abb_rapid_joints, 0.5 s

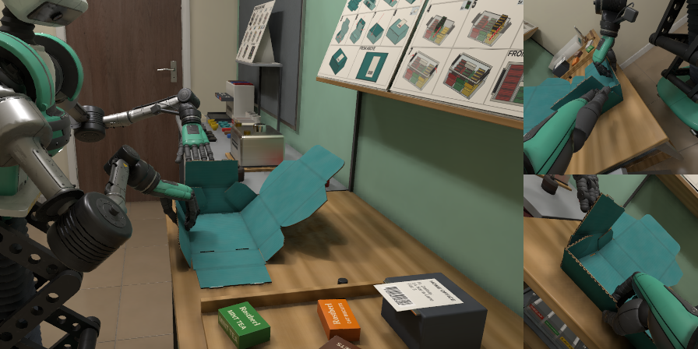R joints 48 35 -82 130 -3 -86 73, 385 0 27, 20 0 -98, 96 22 20, 0, tips 16 40 124, 18 53 125, 4 51 123, -12 47 120, -28 51 109. L joints 23 52 -9 109 89 -91 -60, 422 250 94, 0 0 -100, -5 100 0, 28, tips 54 -105 74, 26 -143 97, 5 -152 103, -17 -145 98, -40 -123 85. Torso joints 216. Base. Camera 313 -1041 459, 24 93 -28, 97 -24 3
T_ROB_R: MoveAbsJ [47.9,35.0,-81.9,129.5,-3.5,-86.2,73.0], vmax, fine, tool0;
T_ROB_R: g_MoveTo 0.0;
T_ROB_R: Set_thumb [15.6,40.2,123.7];
T_ROB_R: Set_index [18.5,53.4,124.8];
T_ROB_R: Set_middle [4.2,50.8,123.2];
T_ROB_R: Set_ring [-12.4,46.8,120.0];
T_ROB_R: Set_little [-28.0,51.4,109.3];
T_ROB_L: MoveAbsJ [23.1,51.7,-8.7,109.2,89.4,-91.0,-59.6], vmax, fine, tool0;
T_ROB_L: g_MoveTo 28.1;
T_ROB_L: Set_thumb [54.0,-104.6,74.5];
T_ROB_L: Set_index [26.3,-143.2,97.1];
T_ROB_L: Set_middle [5.0,-152.2,103.2];
T_ROB_L: Set_ring [-17.5,-144.6,97.6];
T_ROB_L: Set_little [-39.8,-123.0,84.9];
Set_torso [216.4];
Set_base [0.0,0.0,0.0];

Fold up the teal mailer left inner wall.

T_ROB_R: MoveAbsJ [47.0,35.2,-83.9,129.3,-8.2,-85.7,74.2], vmax, fine, tool0;
T_ROB_R: Set_thumb [15.4,66.1,111.7];
T_ROB_R: Set_index [19.7,35.7,117.0];
T_ROB_R: Set_middle [4.8,46.7,120.8];
T_ROB_R: Set_ring [-12.2,46.0,119.7];
T_ROB_L: MoveAbsJ [32.2,42.4,-20.8,107.9,80.7,-88.7,-52.4], vmax, fine, tool0;
T_ROB_L: g_MoveTo 30.7;
T_ROB_L: Set_thumb [57.0,-103.2,74.5];
T_ROB_L: Set_index [26.2,-143.3,96.9];
T_ROB_L: Set_middle [4.0,-154.5,100.0];
T_ROB_L: Set_ring [-17.5,-144.7,97.5];
Set_base [-0.1,0.1,0.0];
